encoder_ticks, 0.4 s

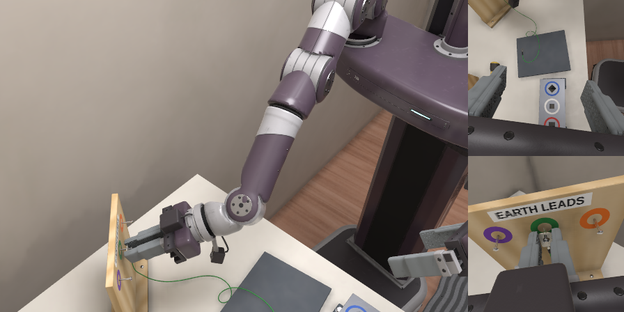R joints -22 79 31 17 85 -46 -58, 735 -94 186, 81 -45 -37, -49 -87 0, 16. L joints 34 36 3 113 55 55 11, 431 257 308, 24 -64 -73, -96 -6 -27, 94. Torso joints 841. Base. Camera 871 377 853, -45 -57 -69, -79 62 0
1803,2948,2403,2241,3015,1522,1386,16,2431,2456,2079,3337,2668,2672,2170,94,841,0,0,2048

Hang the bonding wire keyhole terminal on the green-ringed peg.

1803,2950,2401,2241,3016,1522,1385,36,2431,2457,2079,3337,2668,2672,2170,94,841,0,0,2048
